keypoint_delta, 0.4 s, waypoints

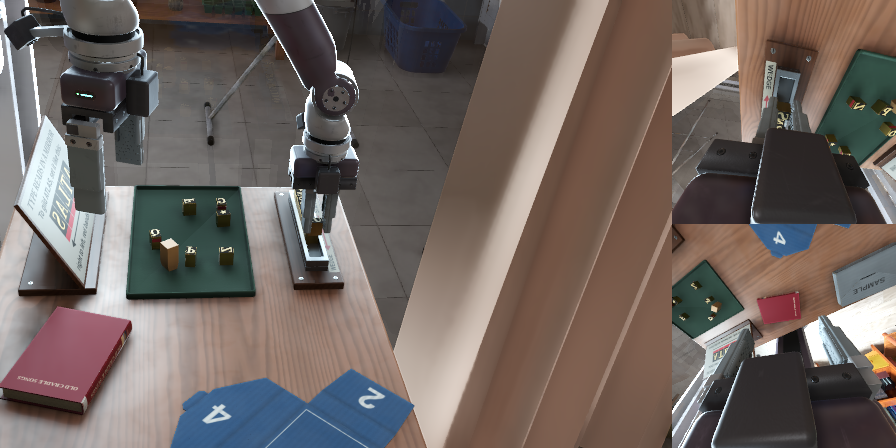R -185 397 669, 0 100 0, -13 0 -99, 94. L 43 628 975, 0 100 0, -98 0 -18, 20. Base. Camera 1485, 6 54 84, 99 -12 0

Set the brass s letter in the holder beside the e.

R500500500 L499504500521499504482499497
